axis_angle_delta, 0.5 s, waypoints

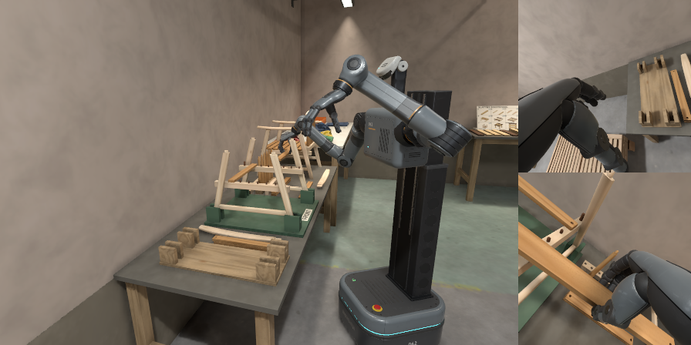R 393 -606 283, 0 0 -100, 86 -51 0, 31, tips 17 23 123, 26 71 125, 6 70 125, -15 70 121. L 530 293 549, 0 0 -100, -100 0 0, 96, tips 17 13 122, 29 -106 123, 6 -107 125, -18 -107 121. Base. Camera 940 1264 703, -18 -94 -27, -98 20 -4

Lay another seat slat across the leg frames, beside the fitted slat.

right position: 13.7 13.0 3.3; rotation: 0.17 -0.90 0.41 0.1; gripper: 1.6; thumb: 0.1 1.5 -0.4; index: -0.1 -0.8 -0.2; middle: 0.0 -0.6 -0.1; ring: 0.0 -0.2 0.0
left position: 0.0 0.0 0.0
base: 0.0 0.0 0.0
